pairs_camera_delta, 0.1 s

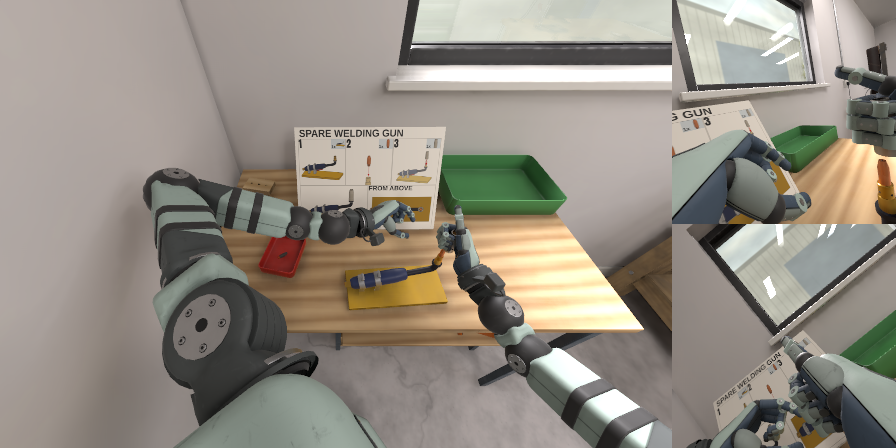R 194 6 550, -85 -45 26, 52 -72 46, 0, tips 55 80 67, 19 34 50, 5 30 48, -10 28 44. L 173 6 629, 76 48 44, -41 88 -25, 18, tips 12 -18 104, 13 -61 105, 5 -36 62, -9 -34 55. Base. Head 52 49. Camera 1487, 0 -66 -75

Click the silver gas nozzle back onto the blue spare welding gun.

R: position x=-2 y=-2 z=+0 rotation rx=+0.0 ry=+0.1 rz=+0.1 thumb thumb_x=-1 thumb_y=+0 thumb_z=+0 index index_x=+0 index_y=+4 index_z=-3 middle middle_x=+0 middle_y=+5 middle_z=-3 ring ring_x=-1 ring_y=+3 ring_z=-3 | L: position x=+0 y=+0 z=+0 grip=-1 thumb thumb_x=+0 thumb_y=+0 thumb_z=+0 index index_x=+0 index_y=+0 index_z=+0 middle middle_x=+0 middle_y=+0 middle_z=+0 ring ring_x=+0 ring_y=+0 ring_z=+0 | base forward=+0 left=+0 turn_left=+0.0 | head pan=-0.1 tilt=+0.0
